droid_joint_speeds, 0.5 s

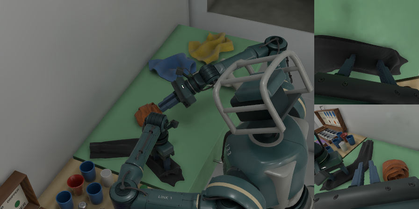R joints 93 73 -88 133 -111 33 -153, 459 -140 921, 63 63 -46, 71 -70 1, 13. L joints 88 18 -86 103 89 -94 -33, 396 10 797, 0 0 -100, -89 46 0, 56. Torso joints 220. Base. Camera -222 990 2174, 39 -62 -68, -88 -46 -8

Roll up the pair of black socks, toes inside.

[-0.55, -0.06, 0.31, -0.06, 0.00, -0.50, 0.36, 0.88, 0.02, 0.00, -0.02, 0.00, 0.02, 0.02, 0.00, 0.48, -0.001, 0.000, 0.000, 0.000]
